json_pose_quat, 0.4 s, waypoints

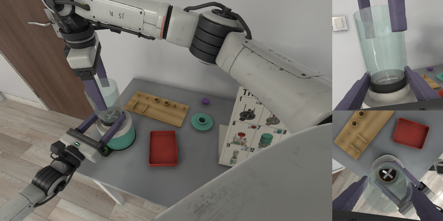R 551 -51 1017, 0 0 -100, -94 35 0, 96. L 554 -55 917, 55 -83 0, -83 -55 0, 80. Base. Head -30 49. Camera 137 -39 1360, 57 -33 -75, -50 -87 0
{"right": {"position": [0.551, -0.051, 1.017], "rotation": [0.001, -0.569, 0.822, -0.002], "gripper": 0.096}, "left": {"position": [0.554, -0.055, 0.917], "rotation": [0.335, 0.622, -0.333, 0.624], "gripper": 0.080}, "base": [0.000, 0.000, 0.000], "head": [-0.522, 0.855]}

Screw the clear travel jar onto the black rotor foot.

{"right": {"position": [0.551, -0.051, 1.016], "rotation": [0.001, -0.568, 0.823, -0.002], "gripper": 0.109}, "left": {"position": [0.555, -0.055, 0.917], "rotation": [0.334, 0.624, -0.332, 0.623], "gripper": 0.070}}
